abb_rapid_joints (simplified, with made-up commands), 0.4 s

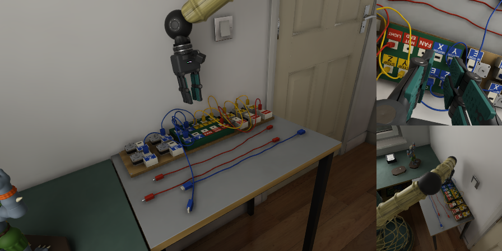R joints 123 12 42 84 -41 -66 49, 797 -10 907, -14 0 -99, 9 100 -1, 25. Torso joints 545. Base. Camera 182 390 1174, 76 -46 -46, -56 -82 -11
MoveAbsJ [123.0,11.9,42.3,84.4,-41.3,-66.4,49.2], v10, fine, tool0;
g_MoveTo 24.9;
Set_torso [544.6];
Set_base [0.0,0.0,0.0];

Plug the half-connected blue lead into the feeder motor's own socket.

MoveAbsJ [121.5,11.9,44.8,86.9,-29.5,-75.7,55.2], v300, fine, tool0;
